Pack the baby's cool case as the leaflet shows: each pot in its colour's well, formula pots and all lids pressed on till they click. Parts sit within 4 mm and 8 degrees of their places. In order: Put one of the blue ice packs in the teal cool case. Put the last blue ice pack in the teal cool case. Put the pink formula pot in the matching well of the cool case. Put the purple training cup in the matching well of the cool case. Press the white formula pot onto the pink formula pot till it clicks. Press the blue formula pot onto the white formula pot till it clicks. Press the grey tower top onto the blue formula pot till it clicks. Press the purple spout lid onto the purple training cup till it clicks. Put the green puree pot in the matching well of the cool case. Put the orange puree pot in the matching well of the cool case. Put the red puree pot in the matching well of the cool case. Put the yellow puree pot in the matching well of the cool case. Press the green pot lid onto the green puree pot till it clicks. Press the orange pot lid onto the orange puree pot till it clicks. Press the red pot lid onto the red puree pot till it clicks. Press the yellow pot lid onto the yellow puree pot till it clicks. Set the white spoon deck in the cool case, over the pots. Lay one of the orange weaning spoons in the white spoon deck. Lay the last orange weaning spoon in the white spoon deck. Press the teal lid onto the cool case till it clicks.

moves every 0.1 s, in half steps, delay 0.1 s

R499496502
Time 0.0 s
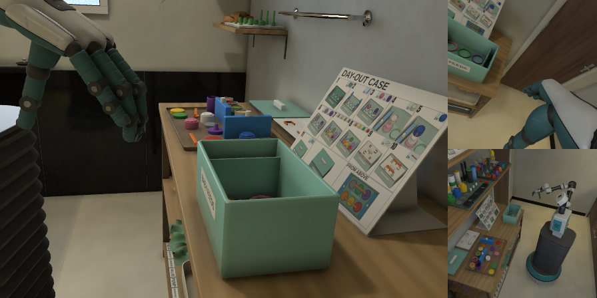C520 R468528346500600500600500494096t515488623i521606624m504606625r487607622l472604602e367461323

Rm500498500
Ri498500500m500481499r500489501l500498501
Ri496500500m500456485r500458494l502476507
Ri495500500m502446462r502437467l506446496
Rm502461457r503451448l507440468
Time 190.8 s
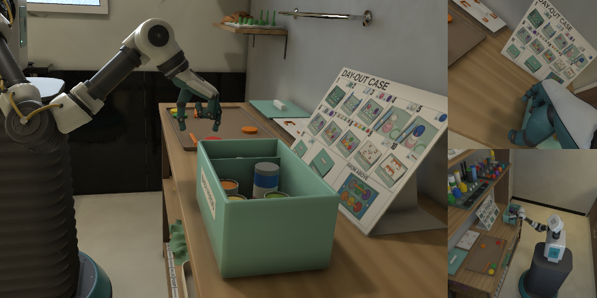C520 R493564467498600500599502515040t515509624i515585626m506543574r490540566l478540559e408562447

R465546597506460500500
R465552597506460500500t500499500
R465552593506462500500
R467550582504466501500
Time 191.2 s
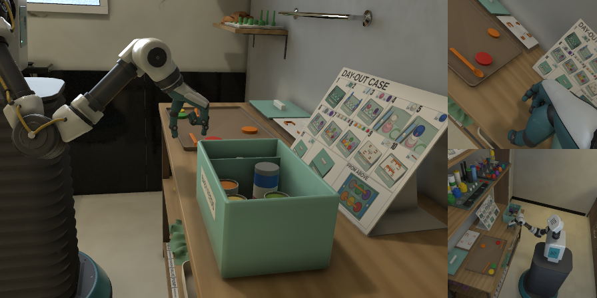C520 R485576490497600504589501546041t515508624i515586626m506543574r490540566l478540559e403572460

R474538563504474501500
R483526542502484501500
hold
R497498505
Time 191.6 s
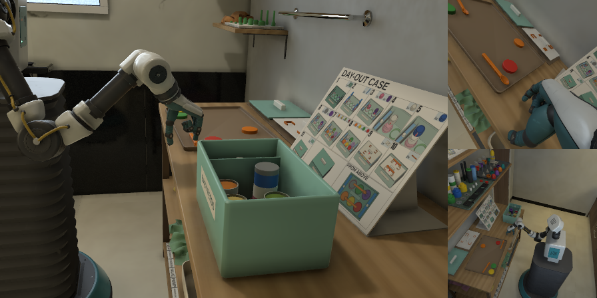C520 R481584502496600505580500560041t515508624i515586626m506543574r490540566l478540559e399578472

hold
hold
R499496502 B500502503
B502506513
B504513528
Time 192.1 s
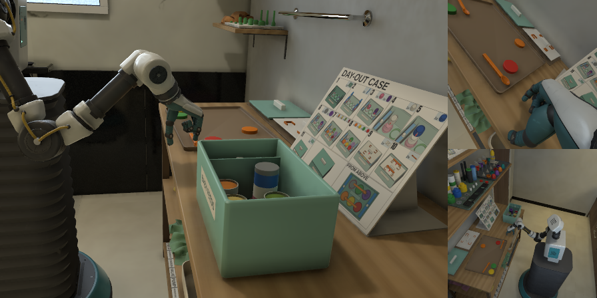C520 R481584502496600505580500560041t515508624i515586626m506543574r490540566l478540559e399578473

B505521542
B507528555
B508531564
B508534571
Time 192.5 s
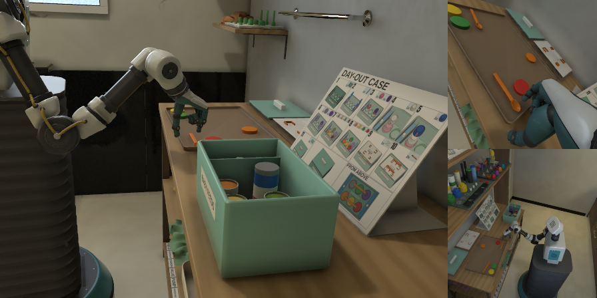C520 R483584526495600505573500569042t515508624i515586626m506543574r490540566l478540559e405578489

B508537575
B508537574
B508535571
B507531565
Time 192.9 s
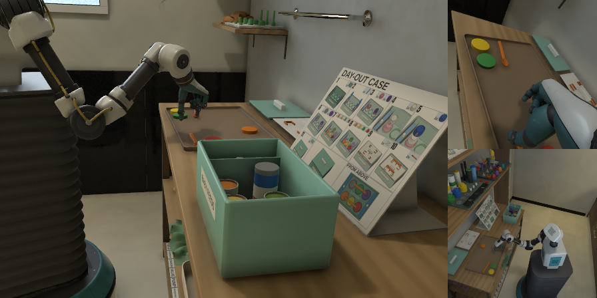C520 R479584571494600503557501582042t515508624i515586626m506543574r490540566l478540559e411578517

B506526555
B505521543
B504514529
B502506514
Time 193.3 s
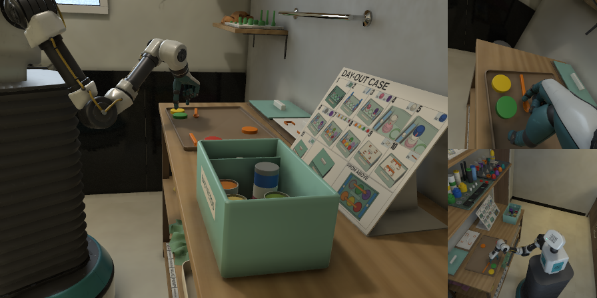C520 R470584605494600502542501591042t515508624i515586626m506543574r490540566l478540559e412578540

hold
hold
hold
hold
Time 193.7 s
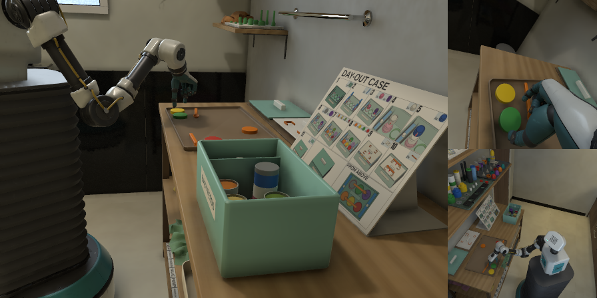C520 R468584609493600502540500592042t515508624i515586626m506543574r490540566l478540559e412578543

hold
hold
hold
R499516496
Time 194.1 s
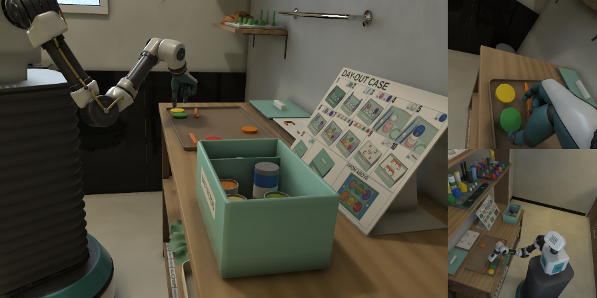C520 R468584610494600502540500592042t515508624i515586626m506543574r490540566l478540559e412578544

R501536496
R501542498
R499536498502500499500
R498526501
